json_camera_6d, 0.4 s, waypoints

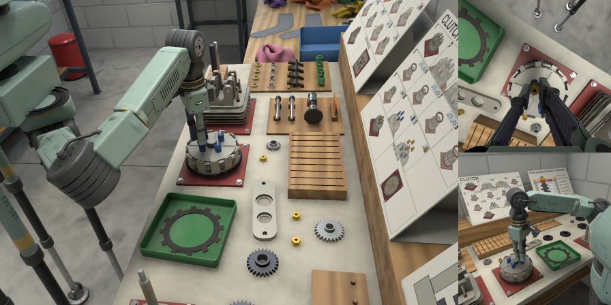R -75 -43 1008, 9 79 61, -35 -55 76, 16. Base. Camera 691, -9 -79 -61
{"arm": {"position": [-0.075, -0.043, 1.008], "rotation": [-0.932, 0.281, -0.229, -0.351, -0.550, 0.758], "gripper": 0.016}, "base": [0.000, 0.000, 0.000]}

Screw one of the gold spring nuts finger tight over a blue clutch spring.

{"arm": {"position": [-0.075, -0.044, 1.008], "rotation": [-0.994, 0.024, 0.110, 0.072, -0.618, 0.783], "gripper": 0.000}, "base": [0.000, 0.000, 0.000]}
